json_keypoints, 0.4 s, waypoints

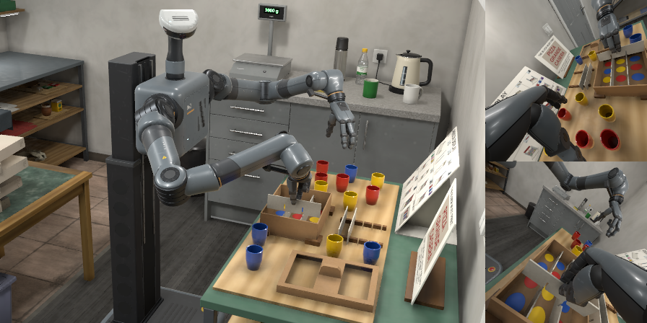R 525 -147 118, -3 12 -99, 0 99 12, 0, tips 17 39 123, 24 52 125, 6 53 124, -14 43 56. L 596 206 212, -1 0 -100, -70 72 1, 96, tips 17 13 122, 29 -106 123, 6 -107 125, -13 -40 67. Base. Camera 824 -1721 878, -27 89 -37, 95 31 5
{"right": {"points": [528.8, -161.4, 236.7, 524.7, -157.4, 116.4, 524.8, -137.6, 118.7], "thumb": [16.5, 39.5, 122.6], "index": [23.9, 52.2, 125.3], "middle": [5.6, 52.6, 123.6], "ring": [-13.6, 43.2, 56.0]}, "left": {"points": [597.3, 205.8, 331.5, 555.7, 247.6, 212.0, 636.4, 164.3, 211.1], "thumb": [16.9, 12.9, 121.9], "index": [29.1, -106.0, 123.5], "middle": [5.6, -106.9, 124.6], "ring": [-13.1, -40.4, 66.7]}, "base": [0.0, 0.0, 0.000]}

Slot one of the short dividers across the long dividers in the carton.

{"right": {"points": [531.0, -161.7, 207.7, 525.9, -158.0, 87.4, 526.0, -138.2, 89.7], "thumb": [21.8, 71.8, 104.9], "index": [21.9, 30.4, 115.2], "middle": [5.6, 37.7, 114.4], "ring": [-13.4, 42.4, 56.3]}, "left": {"points": [596.7, 205.6, 331.9, 555.1, 247.5, 212.4, 635.9, 164.1, 211.5], "thumb": [16.8, 12.6, 122.0], "ring": [-12.9, -39.6, 67.0]}}
